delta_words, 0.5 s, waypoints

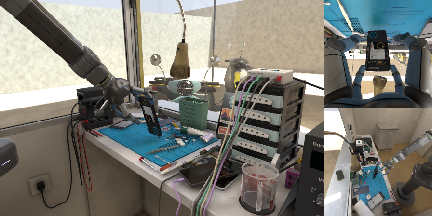R -97 220 802, 54 72 45, -6 -49 87, 105, tips 0 -60 147, 60 0 147, 0 61 147, -62 0 147. Camera 361, -1 26 96, 100 3 0

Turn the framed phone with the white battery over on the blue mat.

R left 87 down 62 near 51 tipnear 5 cw 6 tipleft 7 close 15t500500500i500500500m490488499r514510499
